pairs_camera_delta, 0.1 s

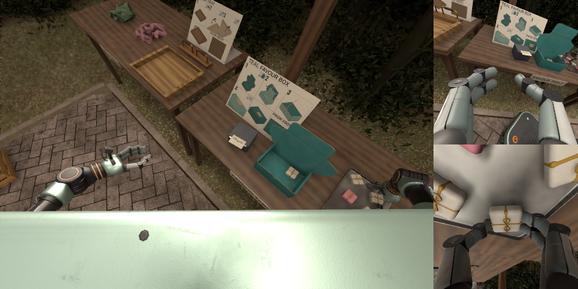R 741 248 775, 30 53 80, 31 -84 44, 46, tips 0 -31 145, 12 32 146, -12 32 147. L -289 37 682, 73 -34 59, 67 51 -54, 30, tips 0 24 146, 12 -23 147, -12 -23 147. Base. Camera 825, 0 -47 -88

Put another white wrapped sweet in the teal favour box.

R: position x=-10 y=-10 z=-22 rotation rx=-0.6 ry=-0.7 rz=-1.3 grip=-15 thumb thumb_x=+0 thumb_y=+9 thumb_z=-3 index index_x=+0 index_y=-9 index_z=-1 middle middle_x=+0 middle_y=-10 middle_z=-2 | L: position x=+0 y=+0 z=+0 rotation rx=+0.1 ry=+0.0 rz=+0.0 grip=-1 thumb thumb_x=+0 thumb_y=+0 thumb_z=+0 index index_x=+0 index_y=+0 index_z=+0 middle middle_x=+0 middle_y=+0 middle_z=+0 | base forward=+0 left=+0 turn_left=+0.0
